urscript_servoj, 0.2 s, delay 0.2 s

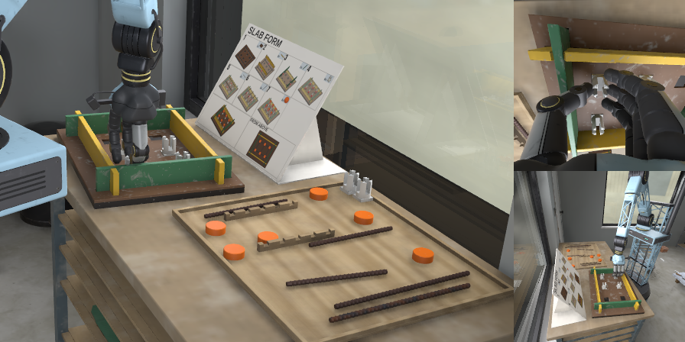R joints -15 42 9 117 -6 17 -38, 601 243 865, 5 10 -99, 42 90 11, 22, tips 0 -22 176, 30 16 177, 0 23 179, -30 16 177. Torso joints 570. Camera -492 -1059 1556, 70 60 -39, 67 -74 6
servoj([-0.2584, 0.7326, 0.1566, 2.0463, -0.1033, 0.2916, -0.6668])
rq_move(218)
set_thumb([0.000, -0.022, 0.176])
set_index([0.030, 0.016, 0.177])
set_middle([0.000, 0.023, 0.179])
set_ring([-0.030, 0.016, 0.177])
set_torso([0.570])

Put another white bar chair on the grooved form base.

servoj([-0.2607, 0.7399, 0.1544, 2.0446, -0.1045, 0.2852, -0.6654])
rq_move(243)
set_thumb([0.000, -0.014, 0.173])
set_index([0.030, 0.015, 0.177])
set_middle([0.000, 0.012, 0.175])
set_ring([-0.030, 0.015, 0.177])
